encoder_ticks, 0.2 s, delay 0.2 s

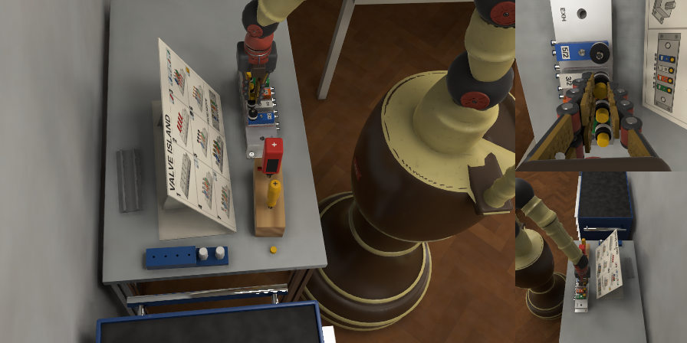R joints 25 11 40 101 0 27 -115, 463 -203 124, 0 0 -100, 100 0 0, 15. Torso joints 313. Base. Camera 616 617 1280, -11 -45 -89, -99 10 7
2335,2175,2508,3195,2049,2357,735,15,313,0,0,2048

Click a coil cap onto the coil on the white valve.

2335,2178,2511,3193,2049,2352,735,5,313,0,0,2048
